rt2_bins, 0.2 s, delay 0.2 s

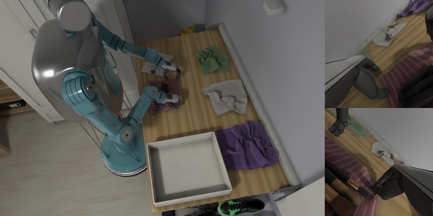R 419 -70 795, 10 1 -100, 99 -12 9, 0, tips 16 42 123, 17 54 124, 3 44 124. L 449 130 820, 2 -6 -100, -100 9 -3, 47, tips 15 -15 124, 21 -78 125, 4 -78 126. Base. Camera 328 -798 1915, 1 55 -84, 98 -18 -11

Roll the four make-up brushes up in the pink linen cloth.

0 128 128 128 128 128 128 255 128 128 128 128 128 128 128 128 128 128 128 128 128 128 128 132 128 128 128 128 128 128 128 128 128 128 128 128
